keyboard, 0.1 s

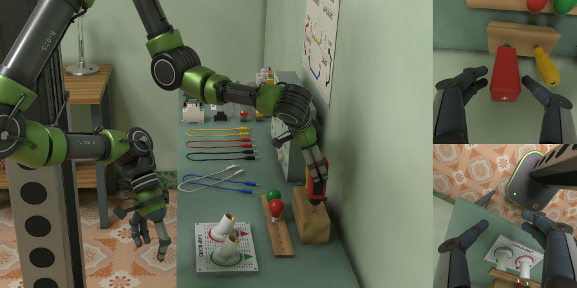R -137 791 1145, 0 100 0, -62 0 78, 56, tips 0 -37 145, 12 36 146, -12 36 147. L 270 707 1381, 39 92 1, -2 -1 100, 58, tips 0 38 145, 12 -37 146, -12 -37 146. Base. Camera 906, 1 42 91, 100 -1 0

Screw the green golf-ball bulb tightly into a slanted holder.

L> a6 r14 x5 thumb 0 -4 -1 index 0 3 0 middle 0 3 0
